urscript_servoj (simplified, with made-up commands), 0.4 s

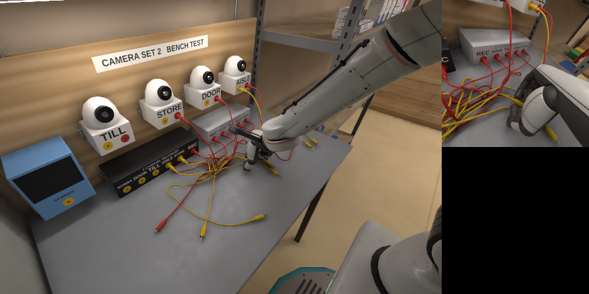R joints 2 12 134 -95 26 137, 582 -81 801, 23 14 -96, 52 -85 0, 6, tips 24 47 155, 25 87 157, 9 62 106, -14 57 94, -30 55 85. Torso joints 438. Base. Camera 240 401 1344, 55 -55 -63, -71 -71 0
servoj([0.0378, 0.2166, 2.3305, -1.6623, 0.4533, 2.3911])
rq_move(243)
set_thumb([0.024, 0.047, 0.155])
set_index([0.025, 0.087, 0.157])
set_middle([0.009, 0.062, 0.106])
set_ring([-0.014, 0.057, 0.094])
set_little([-0.030, 0.055, 0.085])
set_torso([0.438])
set_base([0.000, 0.000, 0.0000])

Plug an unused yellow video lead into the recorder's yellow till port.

servoj([0.0382, 0.2146, 2.3330, -1.6636, 0.4534, 2.3925])
rq_move(247)
set_thumb([0.024, 0.049, 0.154])
set_index([0.025, 0.084, 0.157])
set_little([-0.030, 0.055, 0.084])
